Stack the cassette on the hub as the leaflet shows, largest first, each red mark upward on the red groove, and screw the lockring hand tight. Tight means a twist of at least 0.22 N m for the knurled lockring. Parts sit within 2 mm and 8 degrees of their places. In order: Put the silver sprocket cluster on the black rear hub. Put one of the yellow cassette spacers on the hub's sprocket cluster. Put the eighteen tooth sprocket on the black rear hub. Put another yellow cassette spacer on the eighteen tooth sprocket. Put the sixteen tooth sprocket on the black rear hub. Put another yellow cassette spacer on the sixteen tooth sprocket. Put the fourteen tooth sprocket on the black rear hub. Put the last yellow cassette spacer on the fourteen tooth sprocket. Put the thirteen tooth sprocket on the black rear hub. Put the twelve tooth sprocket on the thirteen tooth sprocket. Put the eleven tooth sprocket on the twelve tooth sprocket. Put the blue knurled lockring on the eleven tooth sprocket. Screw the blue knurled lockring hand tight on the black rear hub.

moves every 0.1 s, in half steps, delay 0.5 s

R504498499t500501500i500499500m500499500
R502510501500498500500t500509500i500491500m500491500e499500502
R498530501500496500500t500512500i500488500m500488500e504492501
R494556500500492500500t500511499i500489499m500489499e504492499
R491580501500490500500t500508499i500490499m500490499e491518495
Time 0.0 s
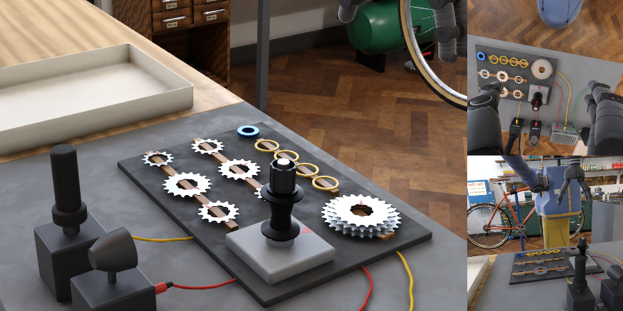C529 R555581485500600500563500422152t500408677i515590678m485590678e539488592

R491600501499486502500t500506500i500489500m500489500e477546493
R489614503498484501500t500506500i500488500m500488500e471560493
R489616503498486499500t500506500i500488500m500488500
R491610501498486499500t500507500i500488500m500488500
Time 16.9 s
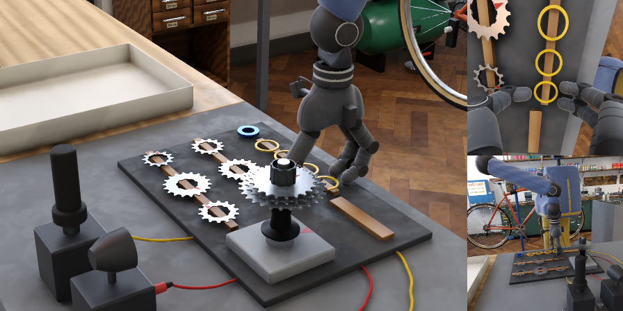C529 R538655509501600500583500556041t500468659i515531660m485532660e526522605

R504494501i500498500
R504492501
R502490501t500502500
R502484499m500499500
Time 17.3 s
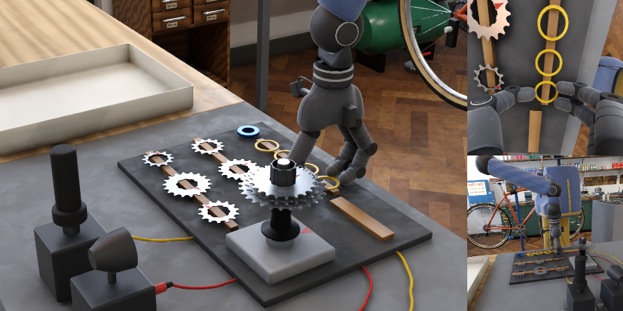C529 R538655509501600500583500556032t500473658i515527660m485527660e526522605

R502478499i500498500
R502470499m500498500
R502460499e506478508
R502464499t500502499
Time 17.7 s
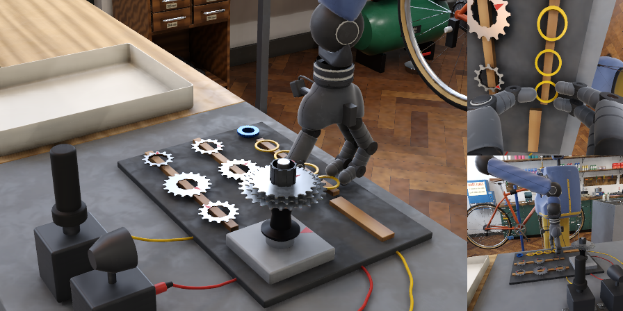C529 R539655509501600500583500556029t500474657i515526659m485526659e526522606

Ri500498499
R502494501
Rm500498499
hold
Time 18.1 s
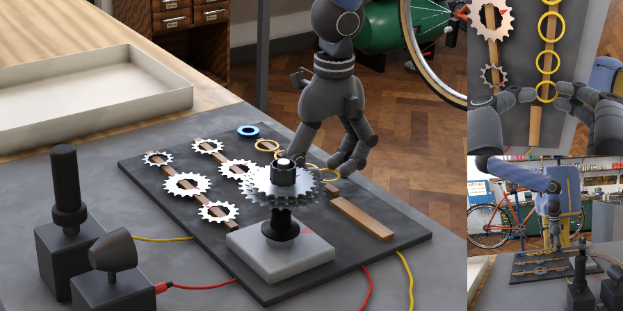C529 R539651509501600500583500556029t500475658i515525660m485526659e526520607

R502486499
R501464496
R498438487
R490414472e513456491
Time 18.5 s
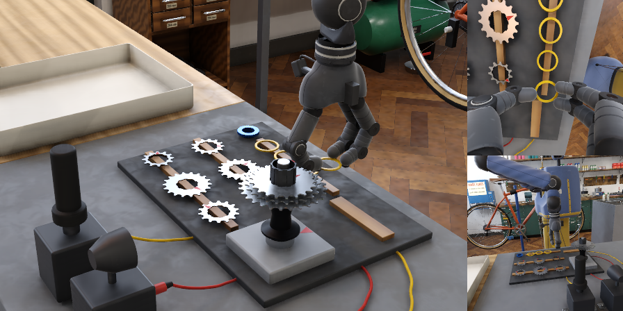C529 R539646509501600500583500556028t500475658i515525660m485526660e527517607

R480404450
R470406428
R461422409
R456438399e515470409
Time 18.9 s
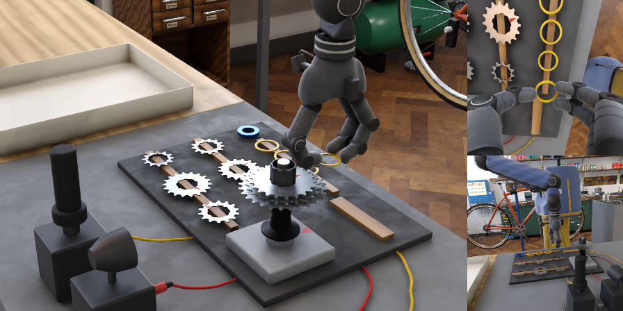C529 R538643509500600500583500556028t500475658i515525660m485526660e528515608

R454458396e518478401
R453474396
R460496406
R470516428
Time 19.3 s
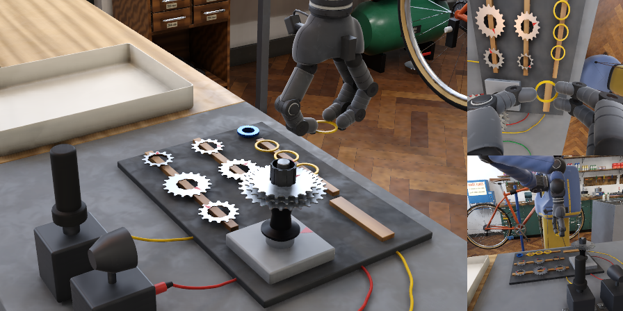C529 R534624498501600499583500556028t500475658i515525660m485526659e531505602

R481530454
R491532481
R499526498
R504512501
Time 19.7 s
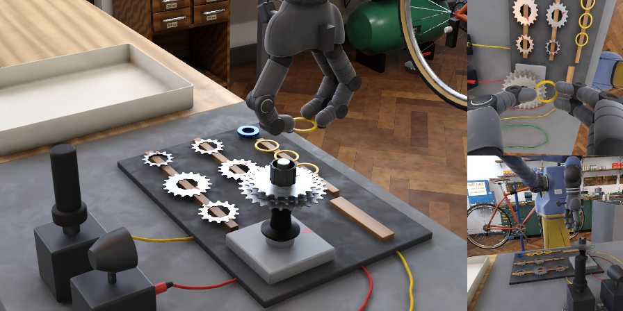C529 R523614475502600500583499556028t500475658i515525660m485525659e535500580

R504504499
R504502499
R504502499
hold
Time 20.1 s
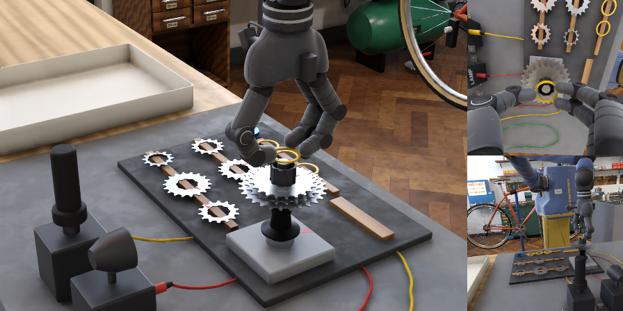C529 R517619464501600501583499556028t500475658i515525660m485525659e536505568

hold
R502508501
R502516501
R502518501
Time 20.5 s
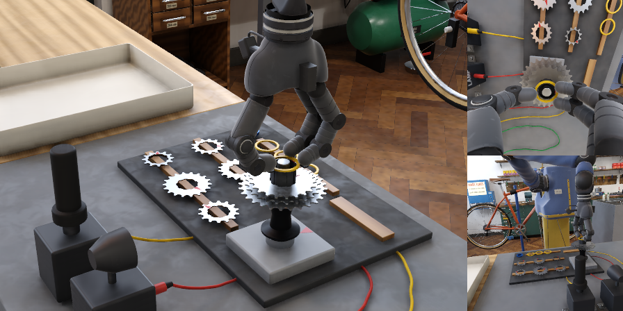C529 R517622464501600500583499556028t500475658i515525660m485525659e535506568

R502516501
R504510499
R504504499
hold
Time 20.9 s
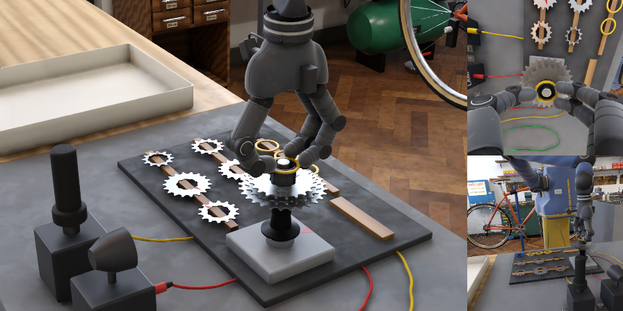C529 R517623464501600500583500556028t500475658i515525659m485525659e535507568

R502498501
hold
hold
hold
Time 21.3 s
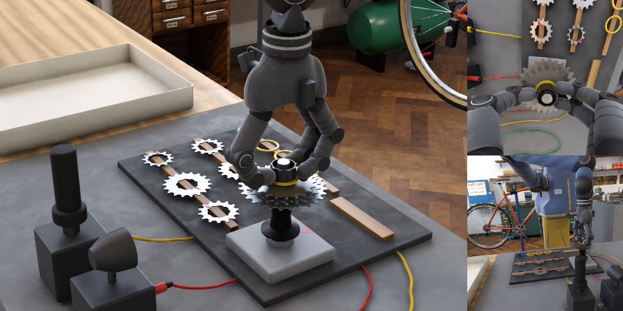C529 R517627464501600500583499556028t500475658i515525659m485525659e534509568

Rt500501500i500499500m500499500
Rt500499500i500501500m500501500
Rt500497500i500502500m500502500
Rt500496500i500504500m500504500
Rt500495500i500505500m500505500
Rt500494500i500506500m500506500
Rt500495500
hold
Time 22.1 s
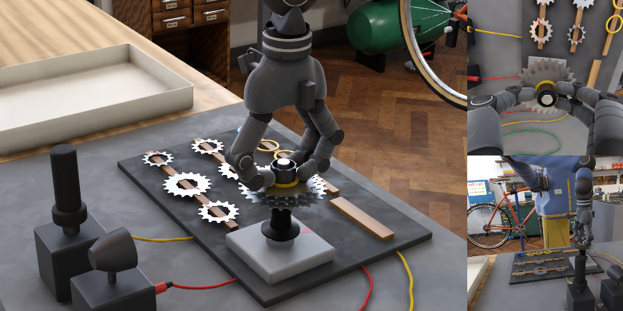C529 R517627464501600500583500556029t500474658i515526660m485526659e534509568

hold
R504496499t500499501
R504490499
R504478501e506488495
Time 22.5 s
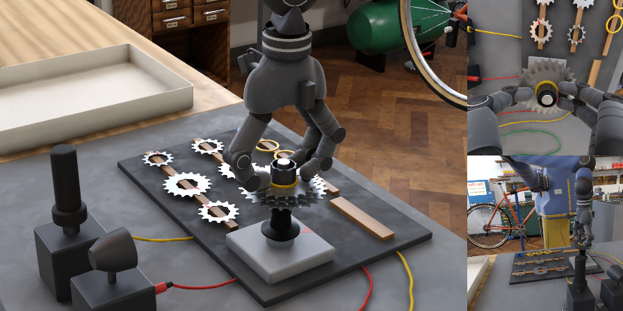C529 R517627464501600500583500556041t500468658i515531660m485532660e534509568

R502456501
R502436499
R502442499
R504462499
R502482499
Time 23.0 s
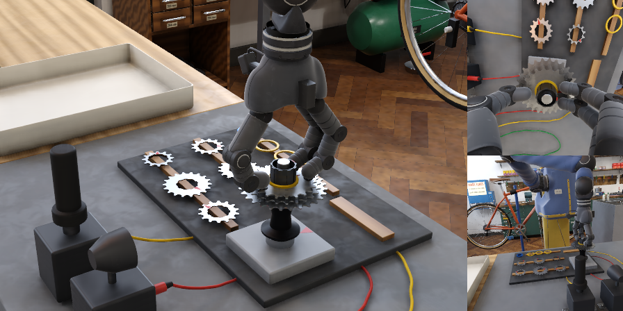C529 R517627464501600500583500556045t500465659i515533660m485533660e534509568

hold
hold
hold
hold
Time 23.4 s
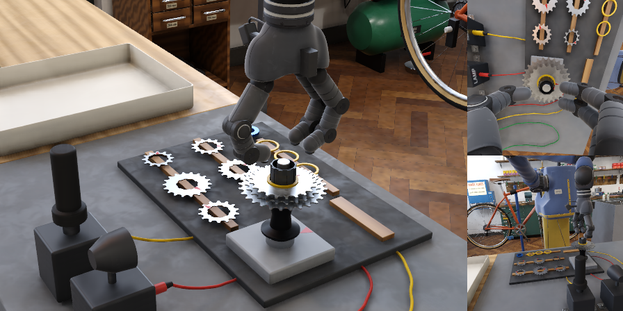C529 R517616464500600500583500556045t500465659i515533660m485533660e536503569

hold
Rt500498502i500503503m500503503
Rt500486512i500515512m500515512
R504498501t500469519i500535519m500535519
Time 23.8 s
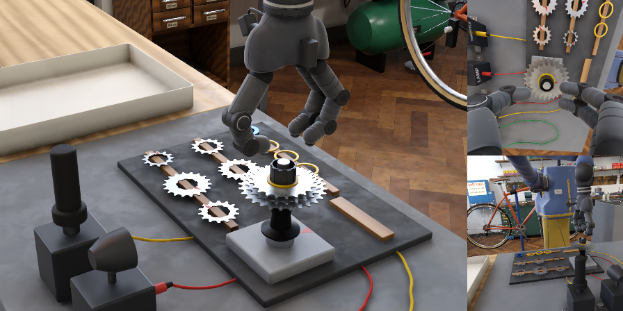C529 R517614464501600500583500556045t500465659i515533660m485533660e537502569

Rt500453515i500542515m500542515
Rt500460505i500535506m500535506
Rt500477499
Rt500490498i500511499m500511499
Rt500496499i500507499m500507499
hold
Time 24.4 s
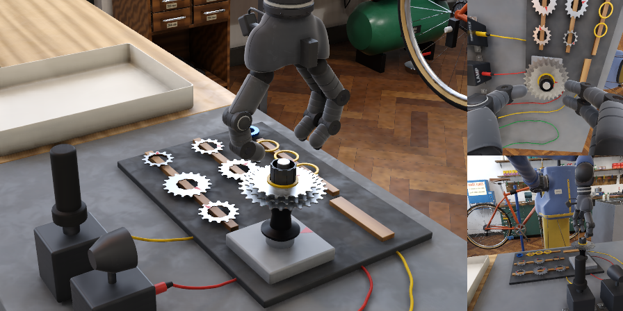C529 R517614464501600500583500556078t500450672i515550673m485551673e537502569

R501492502t500506500i500494500m500494500
R494480513500498500500t500512500i500488500m500488500
R480474530t500512500i500489500m500489500
R458486556500496500500t500509499i500490499m500490499
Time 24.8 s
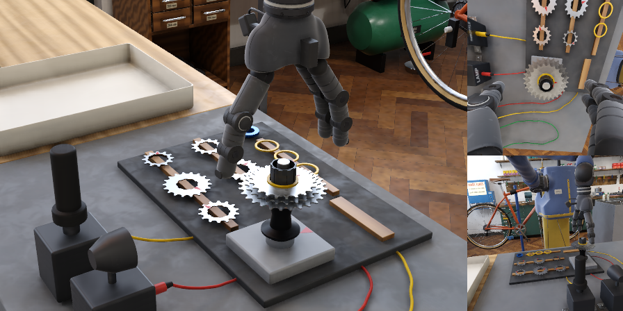C529 R517614464501600500583500556152t500410677i515586679m485587679e537502569

R440510580500494500500t500507500i500489500m500489500e484508560
R432532592500492500500t500506500i500489500m500489500e482516566
R433546590500492500500t500506500i500488500m500488500e479528561
R436558587499492502500t500507500i500489500m500488500e478538558
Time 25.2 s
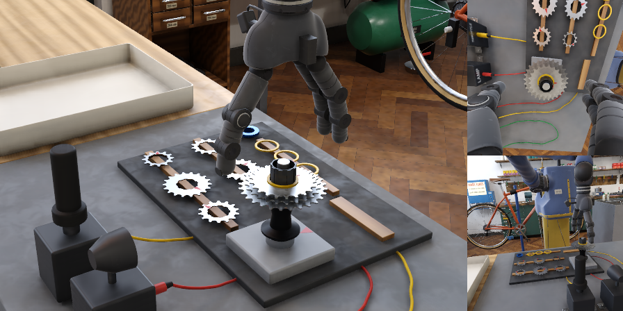C529 R516613465501600500582500557145t500415677i515583679m485583679e537501570

R439568582501492502500t500507500i500489500m500488500e480542552
R451574571502492501500t500508500i500488500m500488500e482546538
R457574558499494502500t500508500i500488500m500488500e482546530
R469570545499494502500t500509500i500488500m500488500e482554526
